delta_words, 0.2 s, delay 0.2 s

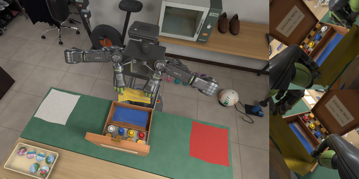R -67 911 586, -1 100 -1, 16 0 -99, 0, tips 6 57 120, 22 50 126, 4 77 124, -13 58 122, -28 59 110. L 92 907 546, -1 100 -1, 55 1 84, 0, tips 17 -34 123, 21 -46 124, 4 -43 124, -13 -47 122, -28 -49 109. Base. Camera 1864, 1 84 54, 100 -1 0

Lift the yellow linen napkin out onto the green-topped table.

R right 2 down 17 away 15 tipaway 0t513521489i497478490m500496499r500500500l500500500 L right 3 down 10 away 10 tipaway 0t502473488i497517492m501505497r500500500l500500500 B500500500
